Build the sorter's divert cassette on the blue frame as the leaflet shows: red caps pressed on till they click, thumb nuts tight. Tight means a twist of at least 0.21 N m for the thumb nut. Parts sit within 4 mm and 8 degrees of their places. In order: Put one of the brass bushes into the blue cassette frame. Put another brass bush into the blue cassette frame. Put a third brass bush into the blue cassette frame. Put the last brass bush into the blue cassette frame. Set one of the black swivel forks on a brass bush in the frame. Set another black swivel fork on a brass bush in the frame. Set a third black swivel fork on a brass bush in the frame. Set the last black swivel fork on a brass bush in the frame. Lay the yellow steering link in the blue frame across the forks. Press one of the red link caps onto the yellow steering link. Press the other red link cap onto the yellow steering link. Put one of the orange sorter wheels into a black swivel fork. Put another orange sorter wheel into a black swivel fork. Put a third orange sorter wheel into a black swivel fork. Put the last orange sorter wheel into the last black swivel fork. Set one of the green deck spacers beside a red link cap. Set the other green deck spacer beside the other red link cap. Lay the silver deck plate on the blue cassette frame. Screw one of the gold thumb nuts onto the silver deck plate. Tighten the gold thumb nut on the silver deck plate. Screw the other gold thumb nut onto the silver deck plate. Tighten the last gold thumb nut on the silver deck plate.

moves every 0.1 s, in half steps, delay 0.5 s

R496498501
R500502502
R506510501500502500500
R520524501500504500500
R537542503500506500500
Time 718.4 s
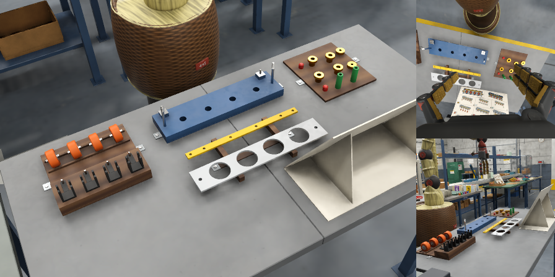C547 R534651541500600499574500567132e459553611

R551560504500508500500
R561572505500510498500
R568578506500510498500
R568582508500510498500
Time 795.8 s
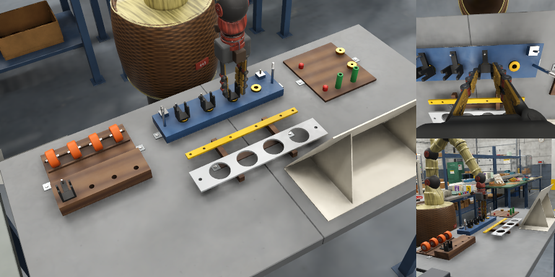C547 R508725515500600499588501547036e477572572

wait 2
R498498500
hold
R498490500
R498480502
R498458502
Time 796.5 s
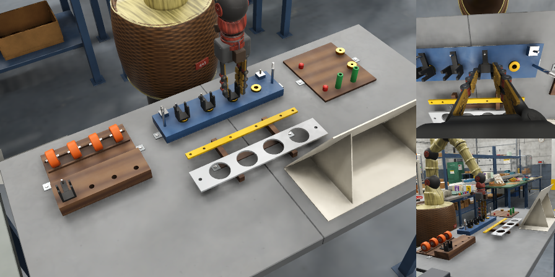C547 R507725515500600499588501547040e477572572

R496434501
R486420490
R468420477
R447438459
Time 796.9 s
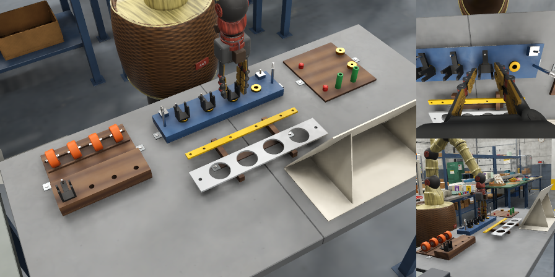C547 R507724515500600499588501547046e476572573

R429466442
R415492432
R408502427
R406504425
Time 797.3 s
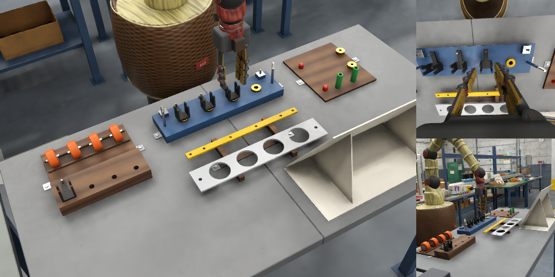C547 R506711514500600499588501547046e471566580

R406504425
R406504427
R406504427
R406504425
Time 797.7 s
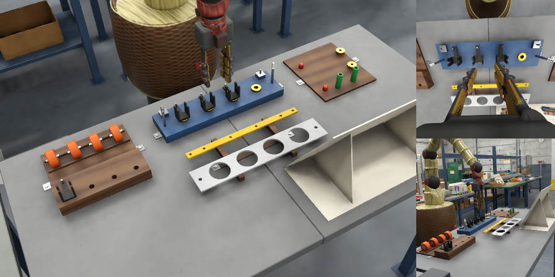C547 R491706502500600500588500547046e466566575

R406504425
R406504427
R406504427
R406504427
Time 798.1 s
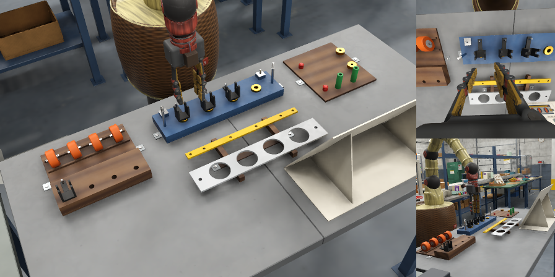C547 R475707488500600500588500547046e461569567

R406504425
R406504427
R408502425498502502500
R408504427
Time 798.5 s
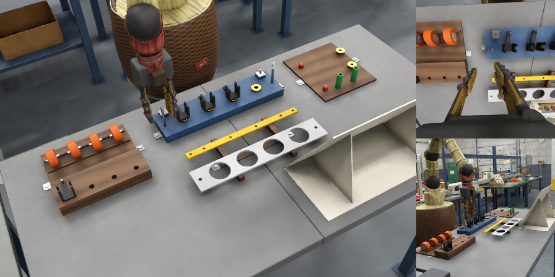C547 R453708471500600500588500547046e452576554

R408502427
R408502429
R409502431
R415504436
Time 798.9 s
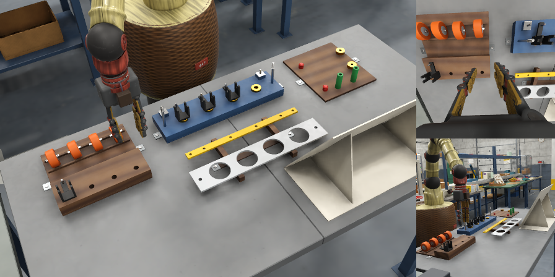C547 R434709455500600500588500547046e443585543

R427502442
R442504454
R459510468
R473516482
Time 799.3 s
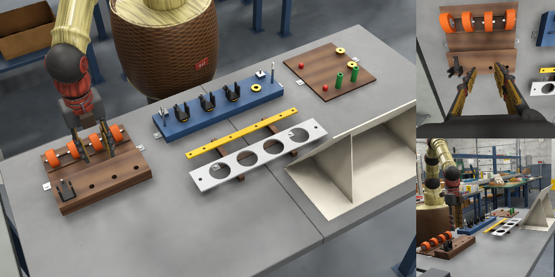C547 R415710440500600500589500546046e434596532

R489516494
R498512500
hold
hold
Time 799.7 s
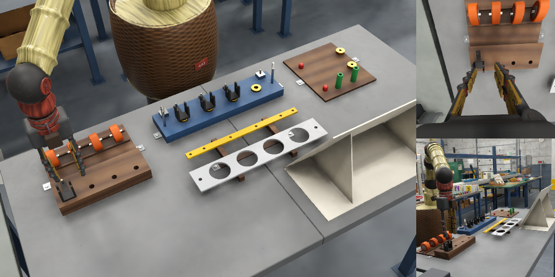C547 R401712429499600500589500546046e427608524

hold
hold
hold
hold
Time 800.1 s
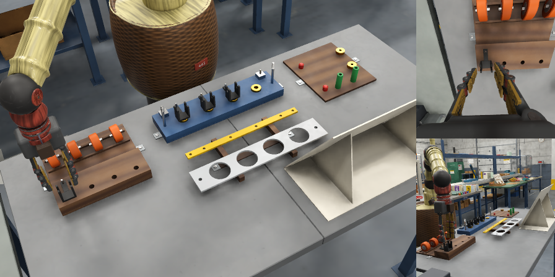C547 R399715427499600500589501546046e426610523

hold
R501494506
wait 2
R501496504
hold
R501498504
R501506504
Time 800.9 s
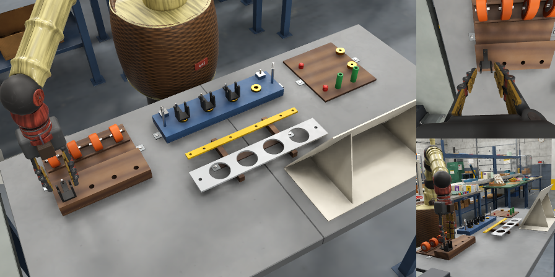C547 R399715427499600500589501546046e426610523

R501516504
R500530502
R500538502
R501534504500498500500
R501520504
hold
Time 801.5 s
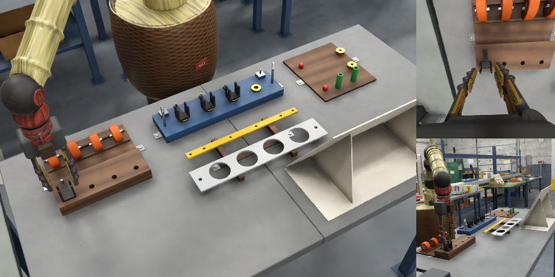C547 R399716427499600500589501546046e426610523

hold
R501496504
hold
hold
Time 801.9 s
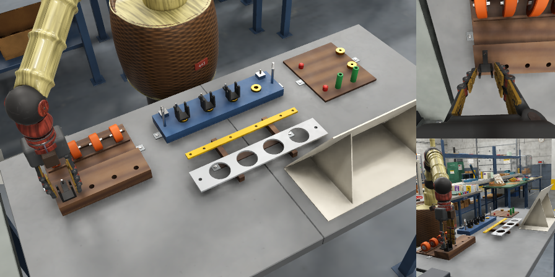C547 R399724427499600500588501547046e426614522

R500496502500500500482
hold
hold
hold
